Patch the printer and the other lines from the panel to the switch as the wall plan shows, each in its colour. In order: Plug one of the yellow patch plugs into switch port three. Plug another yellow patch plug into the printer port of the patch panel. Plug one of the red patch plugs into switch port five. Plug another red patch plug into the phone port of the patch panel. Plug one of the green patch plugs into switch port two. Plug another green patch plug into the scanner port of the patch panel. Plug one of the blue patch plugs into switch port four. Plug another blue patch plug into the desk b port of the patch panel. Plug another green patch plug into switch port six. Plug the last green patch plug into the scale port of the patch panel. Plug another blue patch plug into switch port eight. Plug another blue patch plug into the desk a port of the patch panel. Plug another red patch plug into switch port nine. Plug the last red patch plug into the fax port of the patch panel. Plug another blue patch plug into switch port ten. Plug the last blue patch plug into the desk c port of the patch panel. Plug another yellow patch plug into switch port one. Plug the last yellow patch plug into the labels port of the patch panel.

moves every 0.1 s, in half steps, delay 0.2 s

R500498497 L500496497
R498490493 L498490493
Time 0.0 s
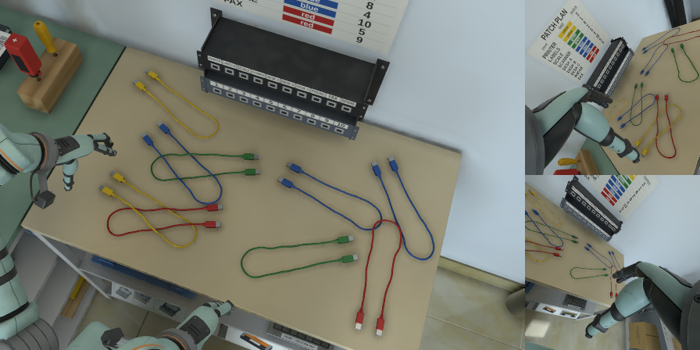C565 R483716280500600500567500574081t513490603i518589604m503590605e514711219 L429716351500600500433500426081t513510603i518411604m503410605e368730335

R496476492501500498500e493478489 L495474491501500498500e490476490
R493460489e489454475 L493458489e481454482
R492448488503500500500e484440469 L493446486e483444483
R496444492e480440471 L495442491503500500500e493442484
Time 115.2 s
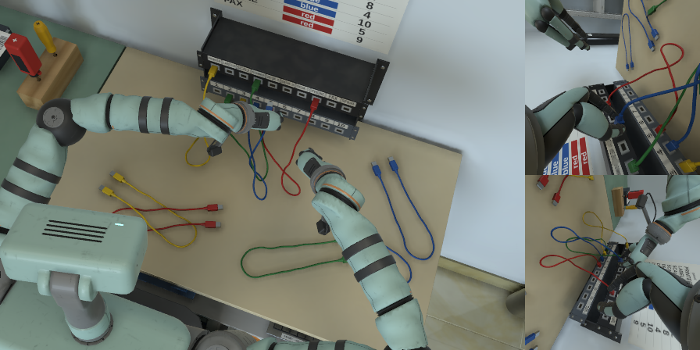C565 R538743370543574552423500564014t513521605i513558606m505537562e564714266 L513749404512572569402499519005t512474605i513451606m505462554e412718375

L506510518500506497500
L500500503
R497496497 L497498497501500498500
hold
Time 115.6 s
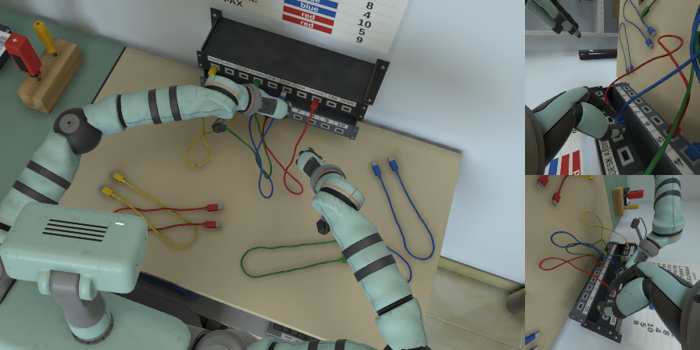C565 R538743371543574552423500564014t513521605i513558606m505537562e564714266 L518753412523572566406500533005t512474605i513451605m505462553e416726375

hold
hold
hold
hold
hold
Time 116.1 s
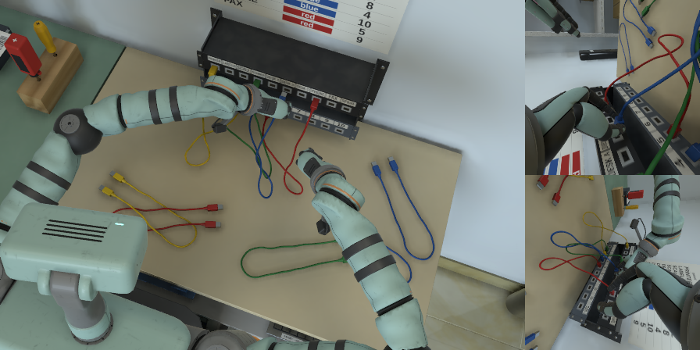C565 R538743370543574552423500564014t513521605i513558606m505537562e564714266 L518753412523571566406500533005t512474605i513451605m505462553e416726375

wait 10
L500494503489498501500
L505492507479498503500
L503494505
L502496504497500500500
L499496504
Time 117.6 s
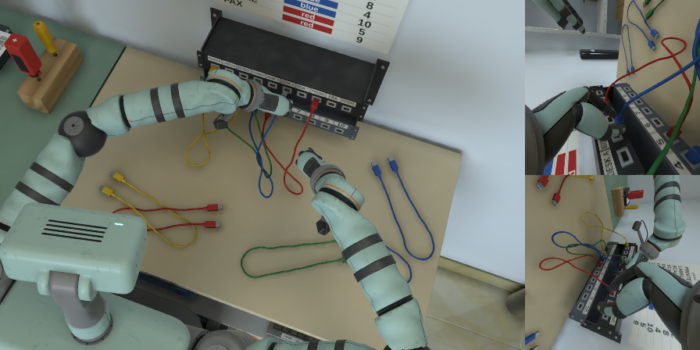C565 R538743370543574552423500564014t513521605i513558606m505537562e564714266 L519753413522575562405501532005t512474605i513451605m505462553e419727373

L498496506
L498496506
L499496504t501489497i502511496
L499496504t500492498i501508497
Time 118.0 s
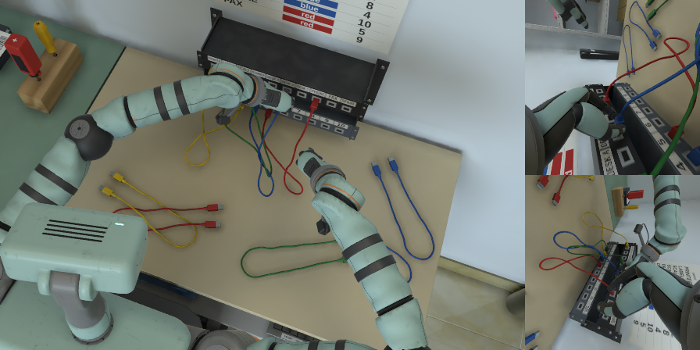C565 R538743370543574552423500564014t513521605i513558606m505537562e564714266 L520753415521578559405502532005t513474605i513451605m505462553e421727372

Lt500491498i501509497
Lt500489497i502510496
Lt500488497i502511496
Lt500486496i502512496
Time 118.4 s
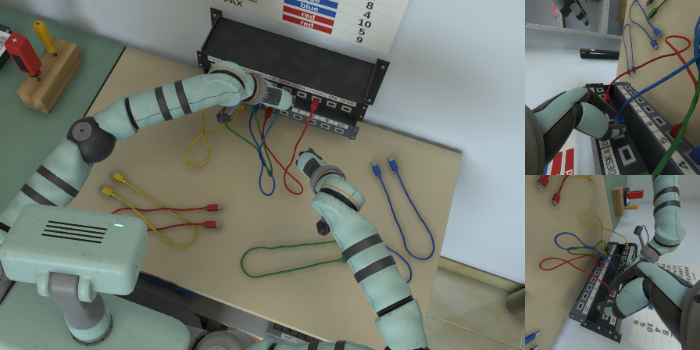C565 R538743370543574552423500564014t513521605i513558606m505537562e564714266 L520753415521578559405502532005t513474605i513451605m505462553e422728372

hold
Li502513495
hold
hold
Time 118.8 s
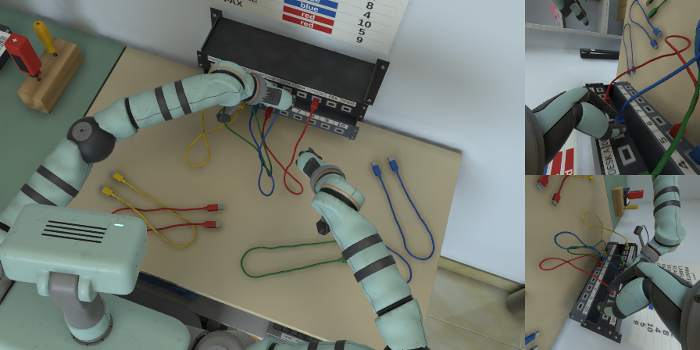C565 R538743370543574552423500564014t513521605i513558606m505537562e564714266 L520753415521578559405502532005t513474605i513451605m505462553e422728372

hold
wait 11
L496498502t500484495i503515494
Lt500479492i503519491
L496498505i503520491
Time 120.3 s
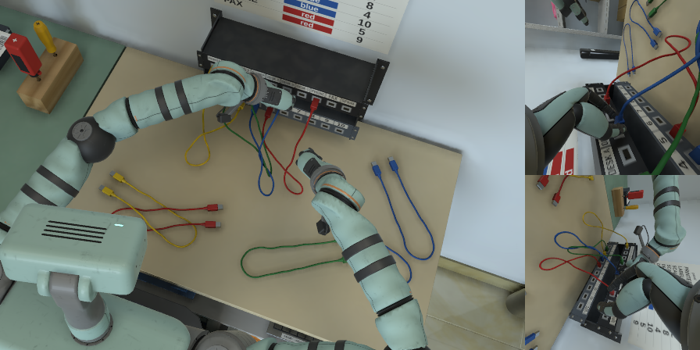C565 R538743370543574552423500564014t513521605i513558606m505537562e564714266 L520753415521578559405502532005t513474605i514452605m505462553e422728372

Lt501478492
L498498506t501478491i502521490
L498498509
L497498510t502478492i504520491
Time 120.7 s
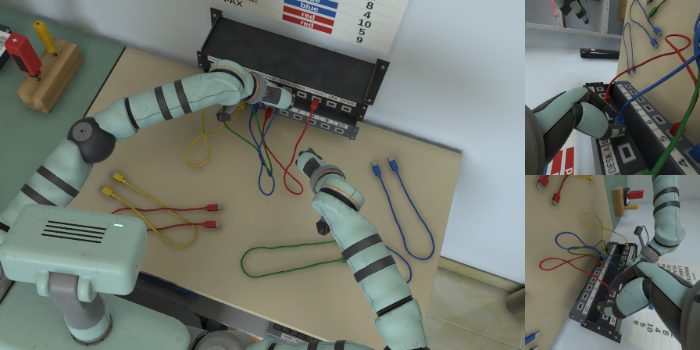C565 R538743370543574552423500564014t513521605i513558606m505537562e564714266 L520753416521578559405502532004t512473605i514452605m505462553e423728372

L497500513
L498500519
L499500520500498500500
L499502520t498479492
